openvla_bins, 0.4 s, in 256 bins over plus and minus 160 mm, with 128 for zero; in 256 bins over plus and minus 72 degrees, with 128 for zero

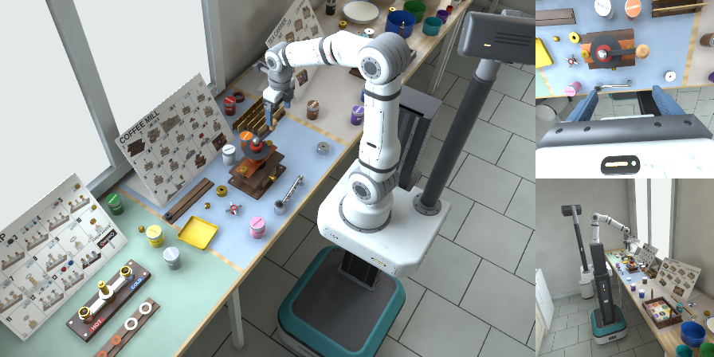R 35 -213 1566, -1 62 78, 58 -64 51, 91. Base. Camera 1410, 0 -62 -78

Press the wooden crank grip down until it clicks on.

136 128 119 128 128 128 212 128 128 128
